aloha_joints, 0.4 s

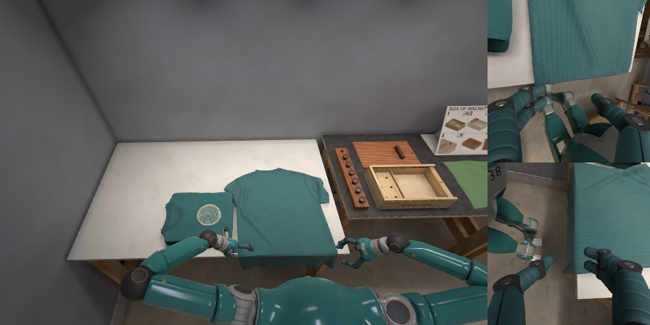R joints -63 100 78 144 -64 41 -149, 297 -209 115, 13 59 -80, 98 6 21, 46, tips 0 -32 145, 12 31 146, -12 31 146. L joints 60 115 -54 140 -54 35 -64, 329 225 80, 9 -59 -80, -1 -81 59, 67, tips 0 43 145, 12 -41 147, -12 -41 146. Torso joints 404. Base. Camera -100 223 1201, 65 0 -76, -1 -100 -1
[1.044, 2.011, -0.943, 2.449, -0.944, 0.612, -1.119, 0.53, 0.000, 0.043, 0.145, 0.012, -0.041, 0.147, -0.012, -0.041, 0.146, -1.108, 1.747, 1.356, 2.507, -1.119, 0.711, -2.602, 0.36, 0.000, -0.032, 0.145, 0.012, 0.031, 0.146, -0.012, 0.031, 0.146, 0.404, 0.000, 0.000, 0.000]

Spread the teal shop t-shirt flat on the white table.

[1.063, 2.009, -0.922, 2.435, -0.921, 0.642, -1.112, 0.55, 0.000, 0.044, 0.145, 0.012, -0.043, 0.146, -0.012, -0.043, 0.146, -1.108, 1.747, 1.356, 2.507, -1.119, 0.711, -2.602, 0.36, 0.000, -0.032, 0.145, 0.012, 0.031, 0.146, -0.012, 0.030, 0.146, 0.404, 0.000, 0.000, 0.000]
